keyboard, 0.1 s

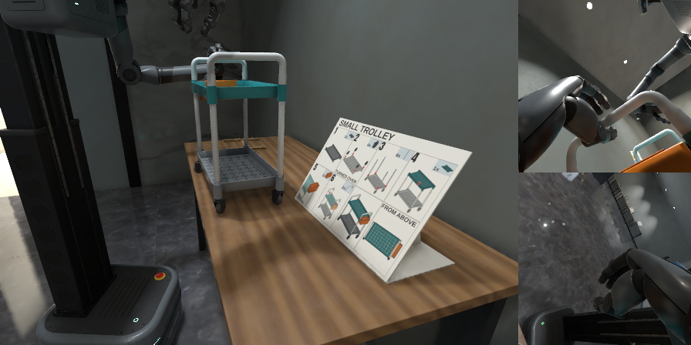R -127 -80 639, -30 94 15, -70 -11 -71, 25, tips 17 26 123, 25 68 124, 6 68 124, -13 41 67. L -159 -30 1156, 33 4 -94, -2 100 4, 34, tips 17 -22 124, 26 -72 125, 6 -72 125, -13 -40 66. Base. Camera 413, 0 35 94, 100 0 0

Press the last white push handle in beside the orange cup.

R> x1 L> a5 r3 w15 z2
